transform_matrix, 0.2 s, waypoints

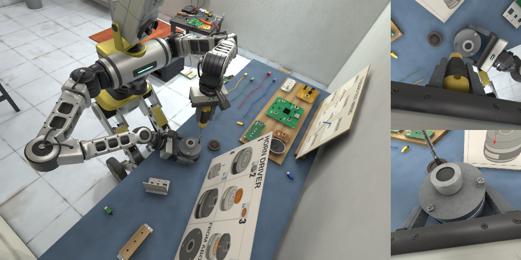R 440 -51 804, 57 65 -50, 75 -66 0, 92. L 454 -14 993, 0 -1 -100, -54 -84 1, 32. Base. Camera 749 -440 1538, -39 51 -77, 71 69 10
right matrix: 0.327 0.751 0.573 0.440 0.374 -0.660 0.651 -0.051 0.868 0.001 -0.497 0.804; gripper: 0.092
left matrix: 0.842 -0.540 0.002 0.454 -0.540 -0.842 -0.010 -0.014 0.007 0.007 -1.000 0.993; gripper: 0.032
base: 0.000 0.000 0.000

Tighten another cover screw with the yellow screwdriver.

right matrix: 0.325 0.755 0.570 0.440 0.376 -0.656 0.655 -0.050 0.868 0.001 -0.497 0.804; gripper: 0.088
left matrix: 0.950 -0.311 0.001 0.453 -0.311 -0.950 -0.001 -0.014 0.001 0.000 -1.000 0.996; gripper: 0.018
